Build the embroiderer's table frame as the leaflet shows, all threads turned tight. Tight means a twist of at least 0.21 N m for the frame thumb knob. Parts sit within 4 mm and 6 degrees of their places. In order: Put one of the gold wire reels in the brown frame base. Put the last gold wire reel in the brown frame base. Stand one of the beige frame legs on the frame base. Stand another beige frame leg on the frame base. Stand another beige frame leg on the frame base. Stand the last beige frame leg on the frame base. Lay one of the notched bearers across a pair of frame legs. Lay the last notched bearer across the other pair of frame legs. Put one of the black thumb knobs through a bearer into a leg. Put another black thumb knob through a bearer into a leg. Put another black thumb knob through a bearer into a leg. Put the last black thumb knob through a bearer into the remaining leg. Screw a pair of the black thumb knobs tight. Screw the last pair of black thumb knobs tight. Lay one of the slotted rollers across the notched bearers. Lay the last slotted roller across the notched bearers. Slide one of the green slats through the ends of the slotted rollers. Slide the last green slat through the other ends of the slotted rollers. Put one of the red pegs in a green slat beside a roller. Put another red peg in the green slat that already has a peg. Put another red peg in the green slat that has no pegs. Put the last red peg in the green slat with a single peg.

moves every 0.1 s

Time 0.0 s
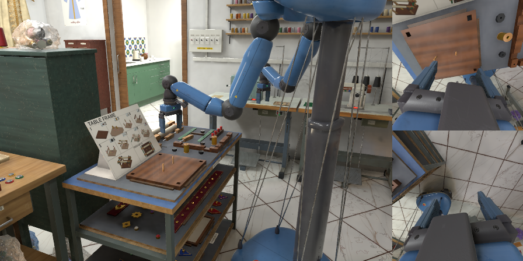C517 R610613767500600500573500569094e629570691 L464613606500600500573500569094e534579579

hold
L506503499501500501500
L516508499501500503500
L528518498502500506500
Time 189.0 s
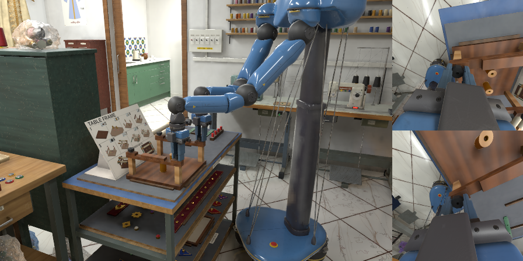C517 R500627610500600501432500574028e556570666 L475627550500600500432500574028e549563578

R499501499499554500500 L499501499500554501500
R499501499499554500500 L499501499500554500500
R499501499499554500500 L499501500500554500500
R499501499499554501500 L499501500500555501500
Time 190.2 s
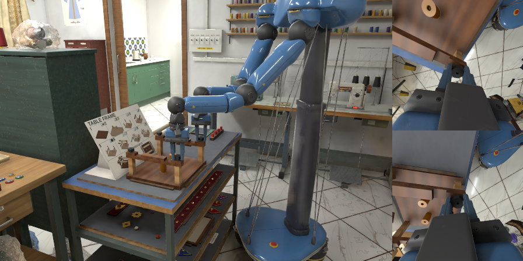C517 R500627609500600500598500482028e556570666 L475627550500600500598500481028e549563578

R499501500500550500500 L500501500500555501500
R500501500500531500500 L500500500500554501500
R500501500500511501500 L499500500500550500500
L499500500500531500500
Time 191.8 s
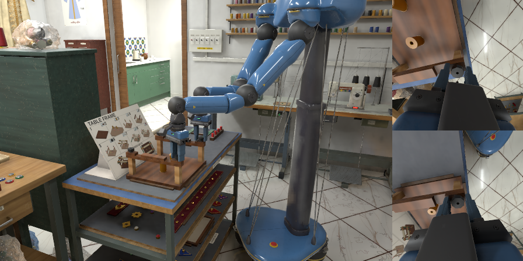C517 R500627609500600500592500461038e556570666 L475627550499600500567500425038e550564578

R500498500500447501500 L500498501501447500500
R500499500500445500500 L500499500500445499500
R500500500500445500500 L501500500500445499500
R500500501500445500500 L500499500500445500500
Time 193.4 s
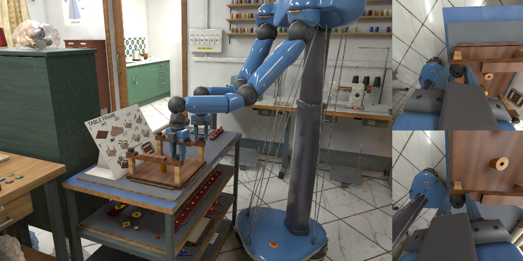C517 R500627609500600500400500507038e556570667 L475627550499600500413500549038e550564578

R500500500500445500500 L500500500501445500500
R500499500500445500500 L500500500501446500500
R500499500500445500500 L500500500500445500500
R500500500500445500500 L500499500500445499500
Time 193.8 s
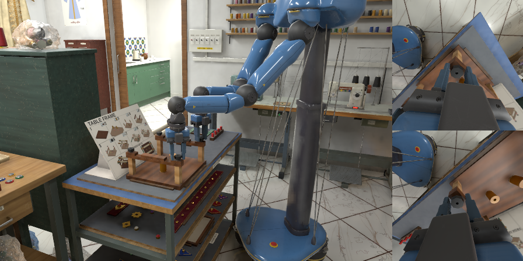C517 R500627609500600500429500430038e556570666 L475627550500600500406500467038e550564578

R500500500500446500500 L501499501501445500500
R500499500500446501500 L500499500500445500500
R501500500500445501500 L500500500500446500500
R501500500500449500500 L500500500500449500500
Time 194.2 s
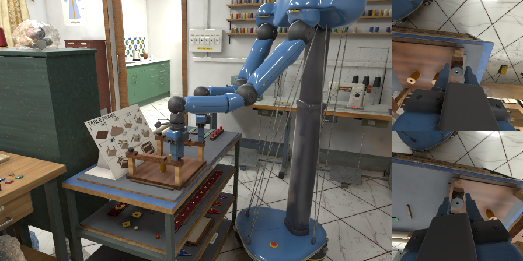C517 R500627609500600500504500400038e556570666 L475627550500600500461500408038e550563578

R500500500500469500500 L501500500500468500500
R500499500500489500500
L500500500500499500500
hold
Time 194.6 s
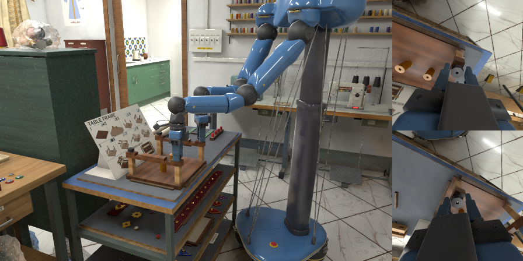C517 R500627609500600500523500403038e556570666 L475627550500600500479500402038e550563578

R500500500500501500462 L500499501500500500462
hold
hold
hold
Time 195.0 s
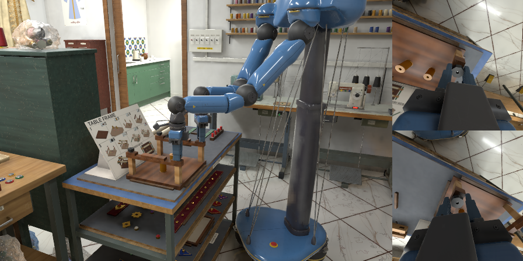C517 R500627609500600500522500402031e556570666 L475627550500600500479500402028e550563578

hold
hold
R500500500500503500500 L500500500500504500500
R500501500500523500500 L500501500500524500500
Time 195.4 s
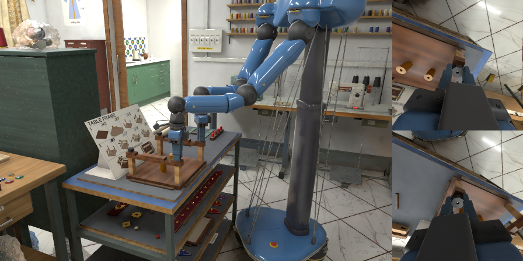C517 R500627609500600500515500401028e556570666 L475627550500600500472500404028e550563578

R500501500500544500500 L500502500500545500500
R500502500500553500500 L500502500500553500500
R500502500500555500500 L500502499500554500500
R500501500500555500500 L500502499500555500500
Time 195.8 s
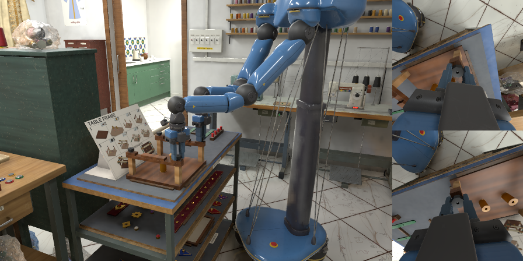C517 R500627609500600500439500421028e556569666 L475627550500600501411500454028e549563578

R500501500499555500500 L500502499500555500500
R500501499499555500500 L500502499499555501500
R500501499500555499500 L500502499499555501500
R500501499499555499500 L499502499500555501500
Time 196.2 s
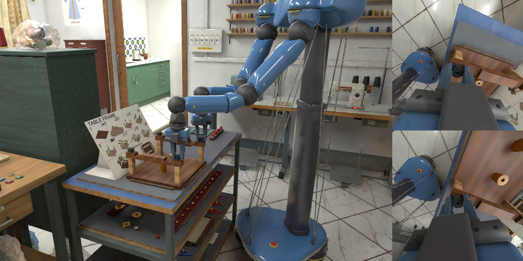C517 R500627610500600500402500483028e556569666 L475627550500600500403500526028e549563578

R500501499499555500500 L499502499500555501500
R500501499499555500500 L499502499499555501500
R499501499499555500500 L499501500499556501500
R499501499499555500500 L499501500500555501500
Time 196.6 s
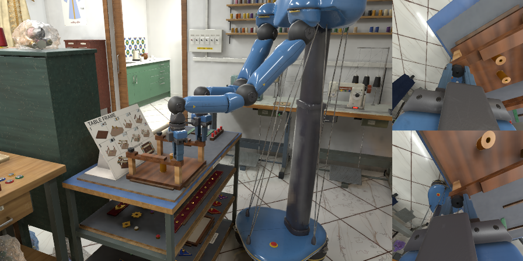C517 R500627610500600501429500570028e556570666 L475627550500600500465500594028e549563578

R499501499499555500500 L499501499500555501500
R499501499499555500500 L499501499500555501500
R499501499499555500500 L498501500500555501500
R499501499499555501500 L498501500500555501500
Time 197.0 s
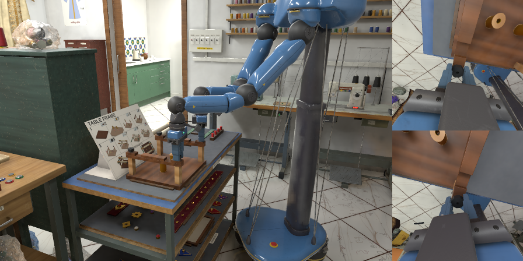C517 R501627610500600500505500600028e556569666 L475627550501600500547500588028e549563578

R499501499499555501500 L499501500500555501500
R499501499499555500500 L499501500500555501500
R499501500499555500500 L499501501501555501500
R499501500500555501500 L499501501501555501500
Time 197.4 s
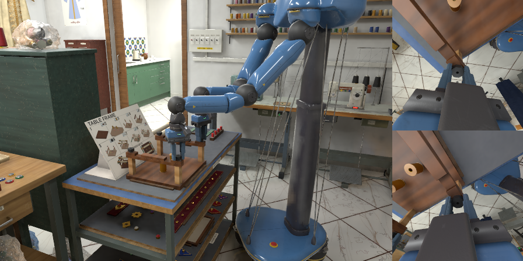C517 R501627609501600500578500562028e556570666 L475627549500600500597500523028e549563578

R499501500500555501500 L499501501500555501500
R499501500500555501500 L499501501500555500500
R499501500500555500500 L499501501501555500500
R499501500500555500500 L500501500501555500500
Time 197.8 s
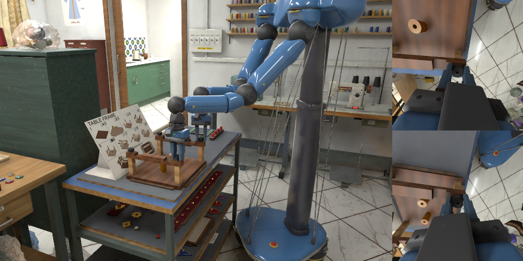C517 R500627609501600500600499493028e556569666 L475627550500600500588500452028e549563578

R499501500500551501500 L500501501501551500500
R500501500500531501500 L500501501501531500500
R500501500500511500500 L500501501501511500500
hold
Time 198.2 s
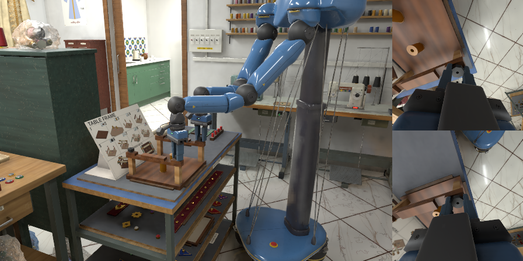C517 R500627609500600500584500446028e556570666 L475627550500600500554500416028e549563578

hold
R500501500500499500510 L500501500501500500510
hold
hold
L500500500500499500500
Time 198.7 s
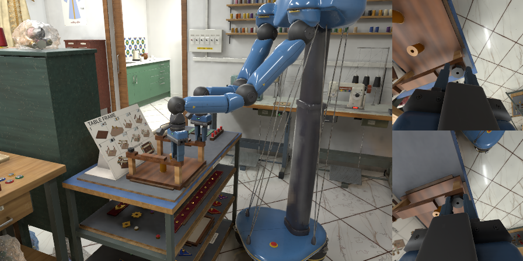C517 R500627609500600500584500447028e556570666 L475627550500600500553500416038e549563578

hold
hold
R500499501500496501500 L501499500500496500500
R500498501500477501500 L501499500500477500500
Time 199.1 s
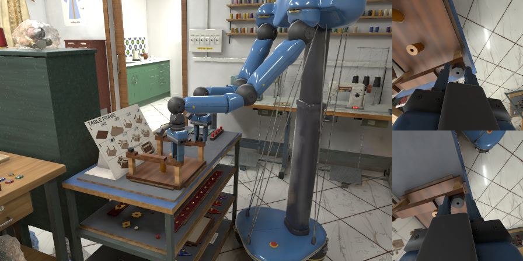C517 R500627609500600500586500449038e556570667 L475627550500600500556500417038e549563578

R500498500500456500500 L500498500500456500500
R500498500500447500500 L500498500500447500500
R500499500500445500500 L500499500500445500500
R500500500500445500500 L500500500500445500500
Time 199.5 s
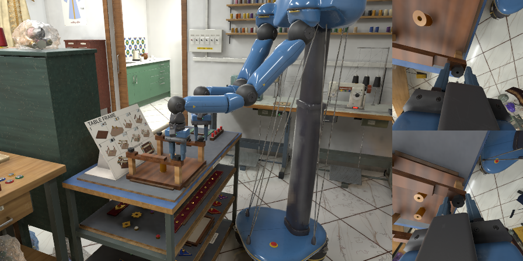C517 R500627609500600500598500521038e556570667 L475627550500600500598500478038e550563578

R500500500500445500500 L500500500500445500500
R501499500500445500500 L500499500500445500500
R501499500500445500500 L500499500500445500500
R500500500500445500500 L500500500500445500500
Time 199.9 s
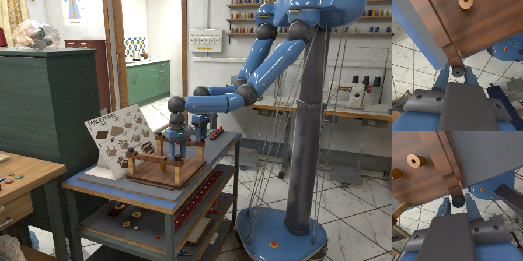C517 R500626609500600500549500587038e556570667 L475627550500600500581500558038e549563578

R500500500500445500500 L500500501501445500500
R500500500500445500500 L500499501501445500500
R500500500500445501500 L501499500500445500500
R500499500500446501500 L501500500500446500500
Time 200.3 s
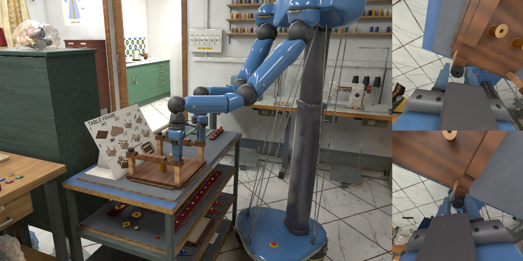C517 R500627609500600500467500594038e556570667 L475627550500600500510500600038e550564578

R501499501500445500500 L500500500500446500500
R501500500500445500500 L500500500500445500500
R500500500500445500500 L500500500500445500500
R500500500501445500500 L500500500501445500500
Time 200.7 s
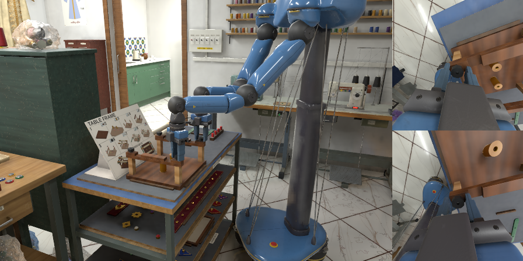C517 R500627609500600499412500547038e556570667 L475627550500600500440500580038e550564578

R500500500500445501500 L500499500501445500500
R500500500500445500500 L500499500500445500500
R500499501500446500500 L500499500500445500500
R500499500500446500500 L501500501500445500500
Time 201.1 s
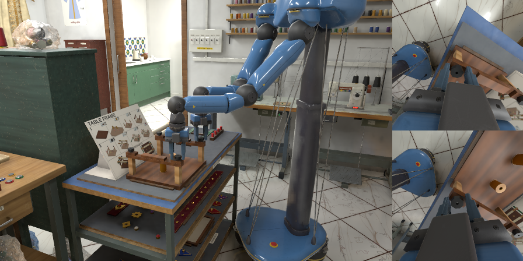C517 R500627609500600500410500456038e556570666 L475627550500600500400500498038e550563578

R501500500500445500500 L501500500501445500500
R500500500500445501500 L500500500501445500500
R500500500500445501500 L500499500500446500500
R500499500500445500500 L500499500500445500500
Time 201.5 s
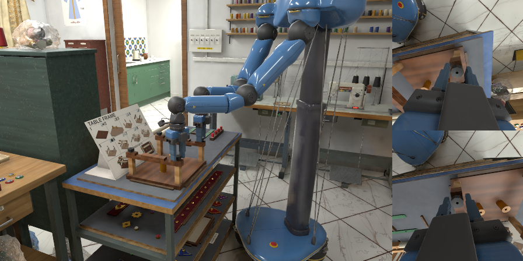C517 R500627609500600500474500404038e556570666 L475627550500600500435500424038e550564578

R500499500500449500500 L500500500500449500500
R500500500500469500500 L500500500500469500500
R501500500500490500500 L500500501500490500500
R501499500500498500500
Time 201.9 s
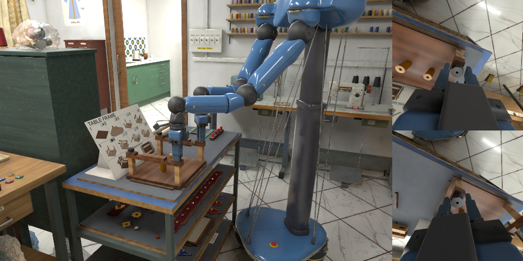C517 R500627609500600500522500402038e556570666 L475627550500600500478500402038e550563578

L501499500500500500500
R500500501
hold
R500500500 L500500500
hold
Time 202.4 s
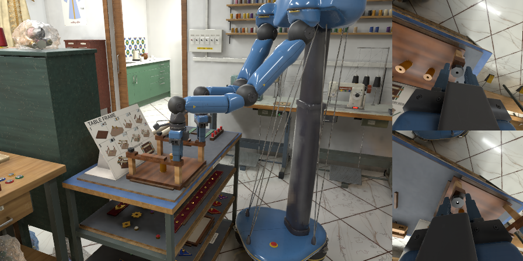C517 R500627609500600500523500403038e556570666 L475627550500600500479500402038e550564578

R500499500500500500462 L500500500500500500462
hold
hold
hold
hold
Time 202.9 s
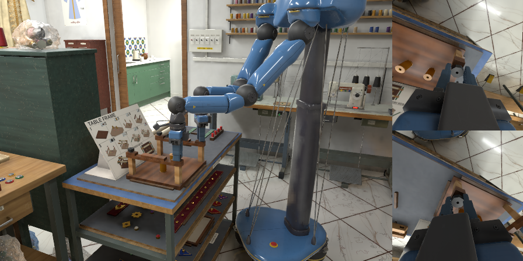C517 R500626609500600500523500403028e556570666 L475627550500600500479500402032e550564578

hold
hold
hold
R500501500500513500500 L500500500500513500500
R500501500500535500500 L500501500500535500500
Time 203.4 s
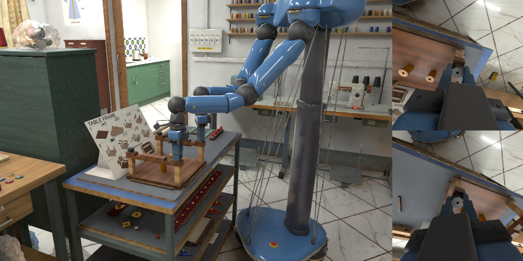C517 R500627609500600500507500400028e556570666 L475627550500600500464500407028e550563578

R501502500500550500500 L500501500500550500500
R501502500500555500500 L500501500500554500500
R500502500500555500500 L500501500500554500500
R500502499500555500500 L500501500500555500500
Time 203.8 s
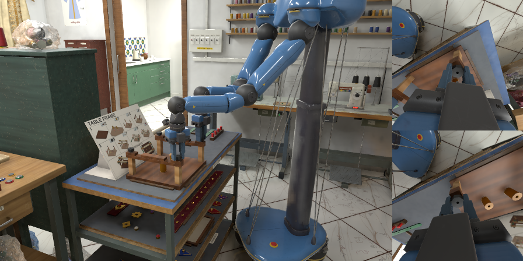C517 R500627610500600500431500428028e556570666 L475627550500600501407500464028e549563578

R500502499500555500500 L500501500500555500500
R500502499499555500500 L500501500500555500500
R500502499499554500500 L500501499500555500500
R500502499499555500500 L499501499500555501500
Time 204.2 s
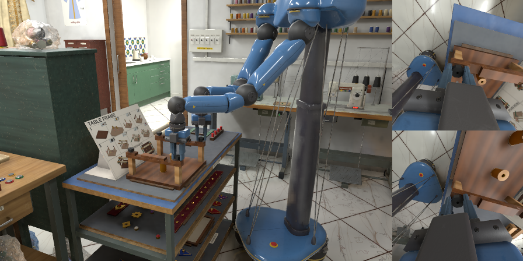C517 R500627610500600500400500503028e556569666 L475627550500600501411500546028e549563577

R500502499499555500500 L499501499499555501500
R500502499499555500500 L499501500499555501500
R499502499499555500500 L499501499500555501500
R499502499499555500500 L499501499500555501500
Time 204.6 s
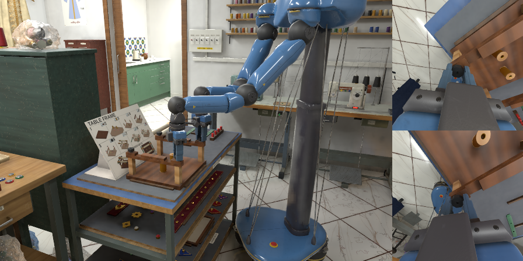C517 R500627610500600501436500577028e556569666 L475627550500600501475499597028e549563577

R499502499499555500500 L499501500500555501500
R499502499499555500500 L499501500499555501500
R499502499499555501500 L499501500500555501500
R499502499499555501500 L499501500500555501500
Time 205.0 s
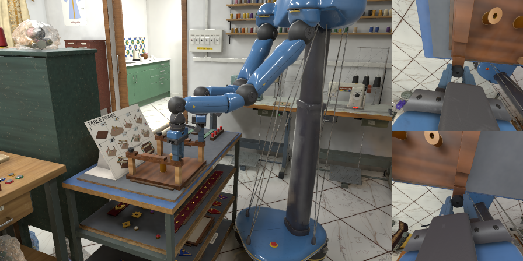C517 R501627609500600500516500599028e556569666 L475627550500600500556500583028e549563578

R499501500499555500500 L499501500500555501500
R499501500499555500500 L499501500500555501500
R499501500500555501500 L499501500500555501500
R499501499500555501500 L499501500500555501500
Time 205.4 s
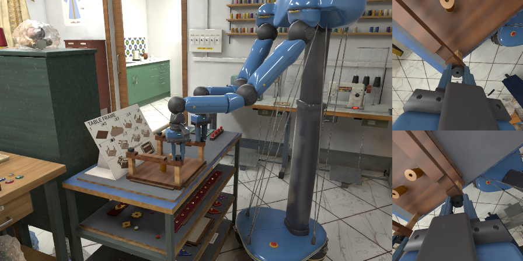C517 R500627609500600500584500554028e556570666 L475627550500600500599500513028e550563578

R499501500500555501500 L499501500501555501500
R499501500500555501500 L499500500501555500500
R499501500500555500500 L499500501500555500500
R499501500500555500500 L500500501500555501500
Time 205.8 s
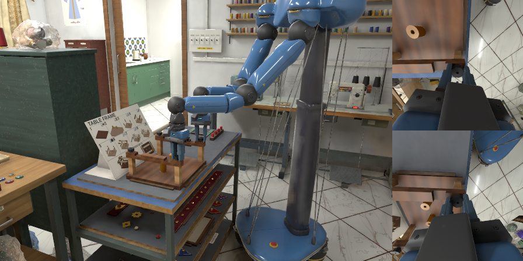C517 R500627609501600500596499472028e556569666 L475627550500600500575500434028e549563578

R500501500500542501500 L500500501501542501500
R500501500500520501500 L500500500501520500500
hold
hold
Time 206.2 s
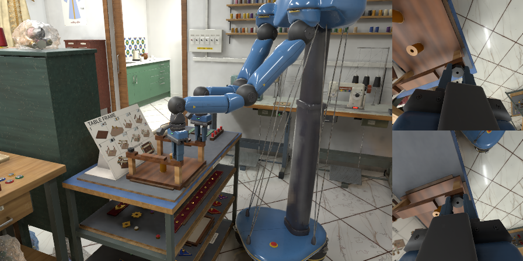C517 R500627609500600500584500447028e556570666 L475627550500600500554500416028e550563578

R500501500500500500510 L500500501501499500510
hold
L500500501500500500500
hold
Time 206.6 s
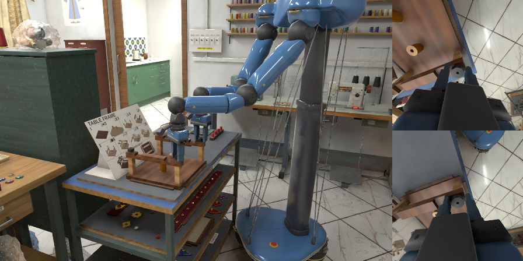C517 R500627609500600500584500446038e556570666 L475627550500600500554500416038e550564578

R500500501500495501500 L500500500501496500500
R500499501500476501500 L500499500501477500500
R500498500500456500500 L500497500500456500500
R500498500500447500500 L500498500500447500500
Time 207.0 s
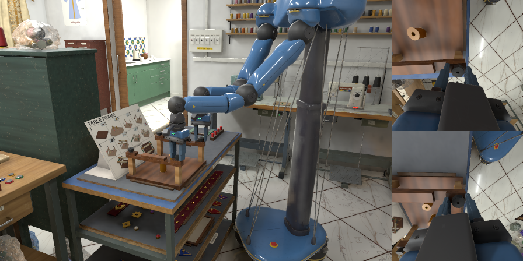C517 R500627609500600500599500490038e556570666 L475627550500600500586500448038e550563578

R500499500500445500500 L500500500500445500500
R501500500500445500500 L500500500500445500500
R501499500500445500500 L500499500500445500500
R500499500500445500500 L501499500500445500500
